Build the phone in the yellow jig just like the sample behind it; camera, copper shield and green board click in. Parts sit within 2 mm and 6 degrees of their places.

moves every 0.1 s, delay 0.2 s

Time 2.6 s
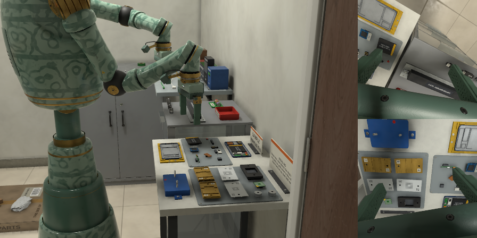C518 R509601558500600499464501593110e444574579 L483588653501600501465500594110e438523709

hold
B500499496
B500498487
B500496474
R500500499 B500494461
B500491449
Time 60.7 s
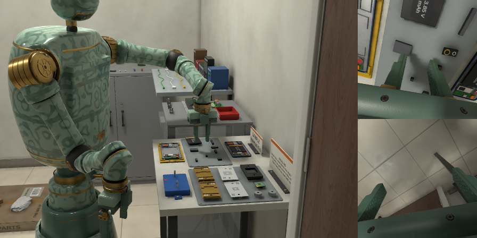C518 R453658481492600501528501596110e418627537 L522642612500600500598500521035e494570677

L515509508500498499500
L506506503
hold
hold
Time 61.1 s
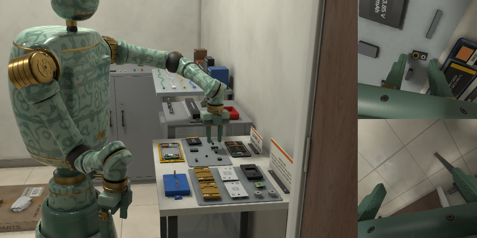C518 R453658481492600501528501596110e418627537 L536646619500600500597500525035e494572675

hold
L499504500
L499509500
L499510500
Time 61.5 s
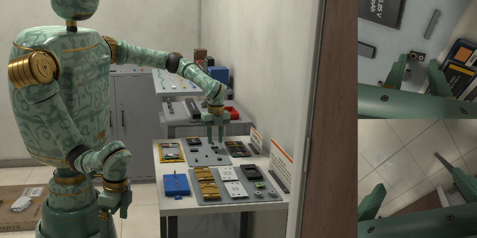C518 R453658481492600501528501596110e418627537 L536646619501600500597499525035e494573675

L500508500
L500506500
L500504500
hold
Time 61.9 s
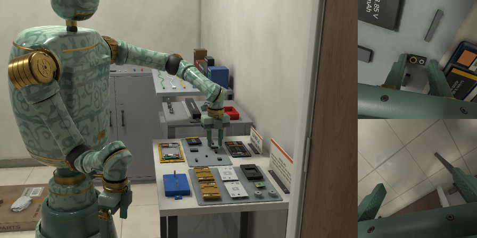C518 R453658481492600501528501596110e418627537 L536650619501600500597499525035e494575674

hold
hold
L499499501500500500489
hold
L500500500
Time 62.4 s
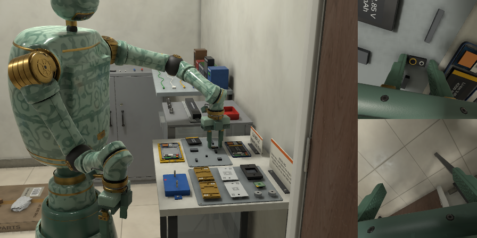C518 R453658481492600501528501596110e418627537 L536651619501600500597499525035e494575674

hold
L499500500500500500496
hold
hold
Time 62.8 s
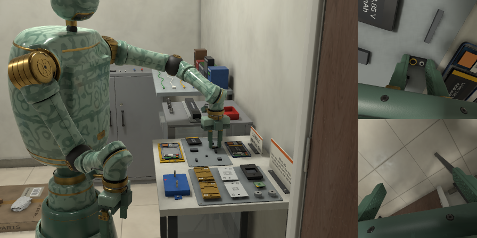C518 R453658481492600501528501596110e418627537 L536651619501600500597499525028e494575674

L500496500
L499492500500501500500
L496489500500506500500
L492490501500513500500
L483490502500524500500
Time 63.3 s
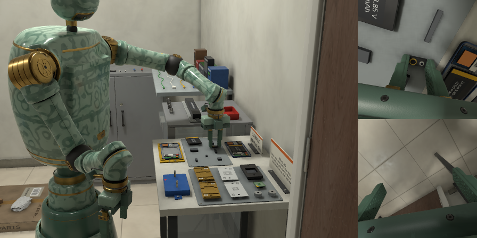C518 R453658481492600501528501596110e418627537 L536650619501600500597499525027e494574674

L473490504500533500490
L466492504500539500500
L463494505501541500500
L462497505501542500500e492497517
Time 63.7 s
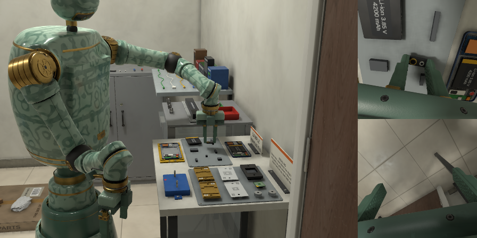C518 R453658481492600501528501596110e418627537 L529646620501600500600499492027e492573680

L461498505500543501500
L461500505500543501500
L462502505500543501500
L465504504500541501500
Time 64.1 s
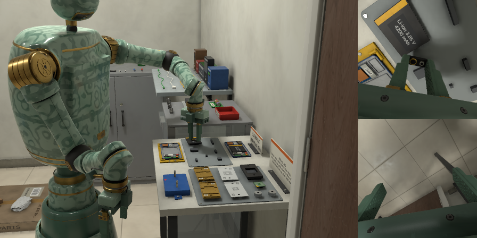C518 R453658481492600501528501596110e417627537 L516644621502600500582499442027e488572688

L468506504501537501500
L477507503500528500500
L486508502500518500500
L494505501500509500500
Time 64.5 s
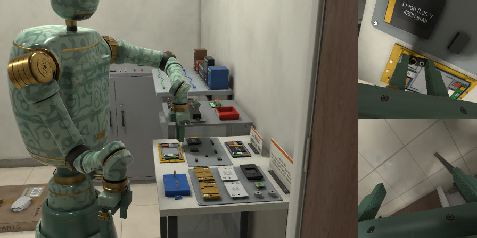C518 R453658481492600501528501596110e417627537 L499646623501600500527500404027e485574692

hold
hold
L500502500
L500504500
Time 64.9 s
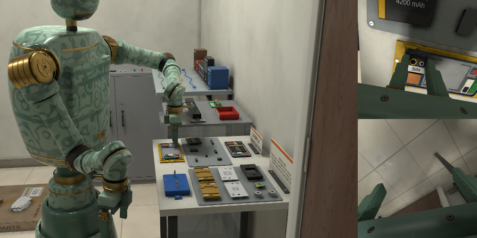C518 R453658481492600501528501596110e417627537 L495648624501600500510500400027e484576693

L500504500
L500502500
L500502500
hold
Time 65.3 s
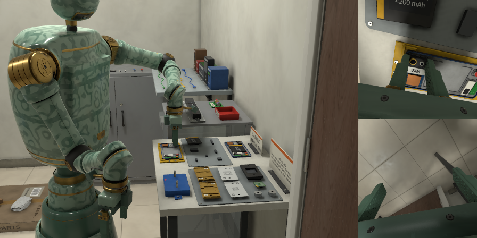C518 R453658481492600501528501596110e417627537 L495649624501600500510500401027e484576693

hold
L500500500
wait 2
L500502500
L500504500
L500505500
L500507500
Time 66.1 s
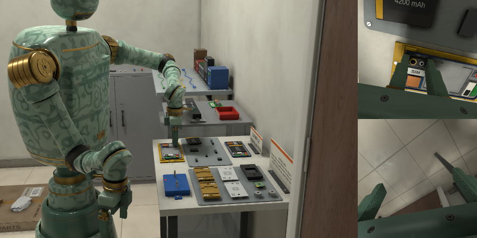C518 R453658481492600501528501596110e417627537 L495650624501600500510500401027e484577693

L500508500
L500508500
hold
hold
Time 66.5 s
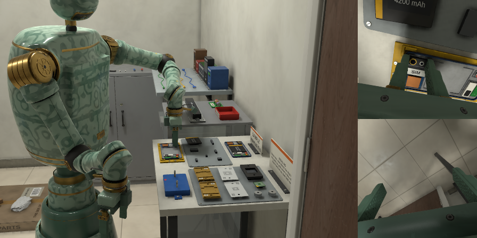C518 R453658481493600501528501596110e417627537 L495650624501600500510500401027e484577693

L500506500
L500504500
L500502500
L500500500500500500510
L500500500500500500505
hold
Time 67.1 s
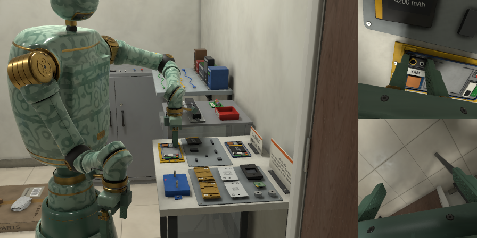C518 R453658481492600501528501596110e417627537 L495650624501600500510500401027e484577693

hold
hold
hold
L500494500
L500489500500501500500
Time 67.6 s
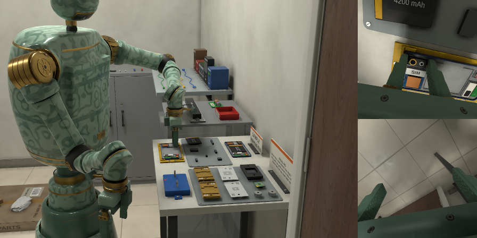C518 R453658481492600501528501596110e418627537 L495650624501600500510500401032e484577693

L501488501500507500500
L504491502500514500500
L510492505500525500500
L515492508500535500534
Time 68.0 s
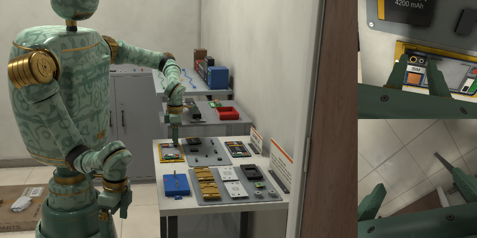C518 R453658481492600501528501596110e417627537 L495647624501600500506500400032e484575693

L519493510500542500500
L521495511500544500500
L522496511499545500500
L522498512499545500500
